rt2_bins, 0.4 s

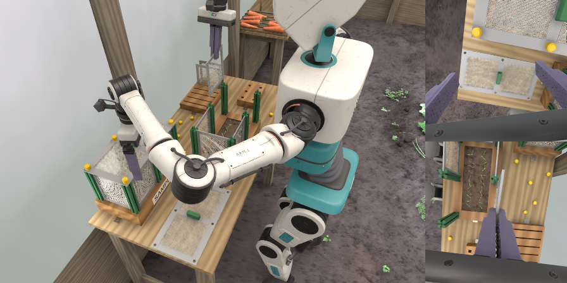R 464 -88 403, -1 19 -98, 100 5 0, 3. L 450 401 307, 0 0 -100, 42 -91 0, 128. Base. Camera -82 867 1025, 37 -61 -70, -87 -48 -4

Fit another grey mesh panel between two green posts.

0 124 133 123 128 129 137 255 128 128 128 128 128 128 0 128 128 128
